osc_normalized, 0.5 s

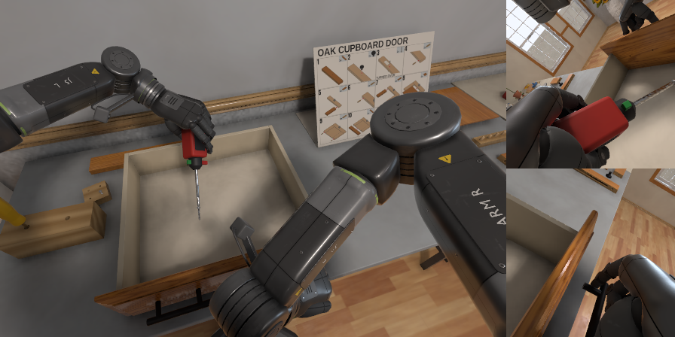R 235 -60 75, 21 6 -98, 36 -93 2, 57, tips 16 -5 124, 15 90 125, 7 45 63, -11 43 56, -22 42 51. L 493 170 171, 3 -31 -95, 32 90 -28, 15, tips 21 -32 123, 24 -74 126, 5 -49 112, -10 -37 102, -21 -40 100. Base. Head 5 48. Camera 89 9 584, 64 6 -77, 9 -100 0

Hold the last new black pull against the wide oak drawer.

[0.000, 0.000, 0.000, 0.000, 0.000, 0.000, 0.12, 0.000, 0.000, 0.000, 0.000, 0.000, 0.000, 0.000, 0.000, 0.000, 0.000, 0.000, 0.000, 0.000, 0.000, 0.000, -0.012, -0.583, -0.361, -0.005, 0.534, 0.204, 0.99, 0.000, 0.000, 0.000, 0.000, 0.000, 0.000, 0.000, 0.000, 0.000, 0.000, 0.000, 0.000, 0.000, 0.000, 0.000, 0.000, 0.000, 0.000, 0.000, 0.000]
